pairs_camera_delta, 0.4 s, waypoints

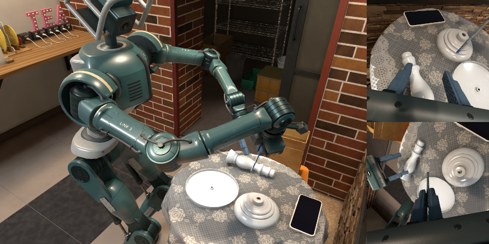R 241 88 910, 1 54 84, 23 82 -53, 5. L 268 108 1124, 29 93 -21, -89 18 -41, 58. Base. Camera 1562, -1 -84 -54

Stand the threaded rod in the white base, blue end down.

R: position x=+2 y=+6 z=-24 rotation rx=-14.9 ry=-2.0 rz=-1.8 grip=-5 | L: position x=+6 y=+15 z=+11 rotation rx=+8.8 ry=-13.3 rz=-1.7 | base forward=+0 left=+0 turn_left=+0.0
